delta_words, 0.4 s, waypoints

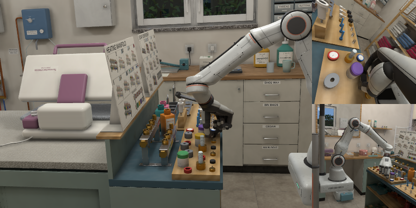R 225 553 1517, 1 100 1, 70 -1 71, 2, tips 24 50 153, 26 86 155, 9 62 97, -14 57 86, -30 57 78. Base. Camera 1435, -1 25 97, 100 5 0

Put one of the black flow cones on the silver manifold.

R left 21 up 58 near 13 ccw 4 close 2t503516493i502485494m500501493r499501495l499502495 B500500500
